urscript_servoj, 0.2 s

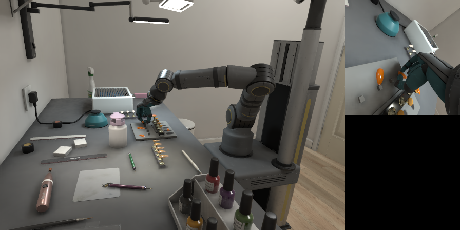R joints 100 -46 81 112 21 49 42, 465 -59 766, 1 -2 -100, 47 -88 3, 3, tips 14 27 90, 15 48 92, 6 37 56. Torso joints 269. Base. Camera 611 813 1093, -28 -91 -31, -96 28 4
servoj([1.7468, -0.7967, 1.4215, 1.9483, 0.3634, 0.8611, 0.7283])
rq_move(246)
set_thumb([0.014, 0.027, 0.090])
set_index([0.015, 0.048, 0.092])
set_middle([0.006, 0.037, 0.056])
set_torso([0.269])
set_base([0.000, 0.000, 0.0000])

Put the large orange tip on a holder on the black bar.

servoj([1.7474, -0.7932, 1.4148, 1.9395, 0.3590, 0.8703, 0.7256])
rq_move(253)
set_thumb([0.014, 0.028, 0.090])
set_index([0.015, 0.047, 0.092])
set_middle([0.006, 0.037, 0.057])
set_base([0.000, 0.000, -0.0001])
